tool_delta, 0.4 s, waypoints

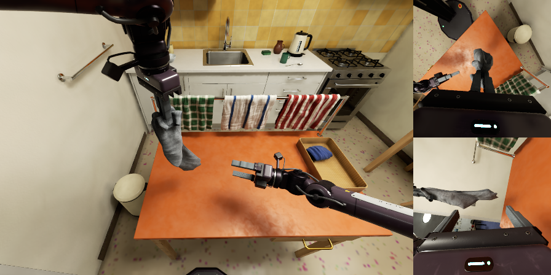R 108 516 334, -95 9 31, 17 95 25, 110. L -111 267 348, 0 100 0, -71 0 71, 6. Base. Head 0 46. Camera 1605, 0 72 69, 100 0 0

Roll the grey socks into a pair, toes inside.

R501500500500500561500 L501499500500500478494 B500501500
